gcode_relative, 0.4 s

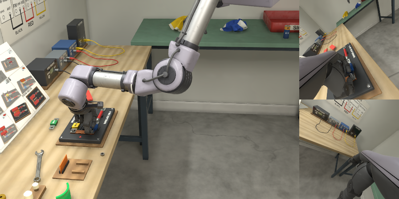R 408 -474 183, 0 0 -100, 100 0 0, 96, tips 15 -12 123, 26 105 124, 5 106 125, -16 106 122, -40 102 103. L 435 381 36, -2 1 -100, -48 88 2, 5, tips 16 -32 108, 22 -61 110, 5 -43 73, -11 -40 65, -27 -38 58. Base. Camera -304 1189 704, 46 -76 -46, -86 -50 -3

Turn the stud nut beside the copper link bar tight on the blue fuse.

T2 G91 G1 X-1.2 Y3.2 Z-0.7 A0.1 B-0.2 C48.4 S4.9
T2 M100 (ring) 0.2 0.2 1.6
T2 M100 (little) 0.3 0.9 1.2
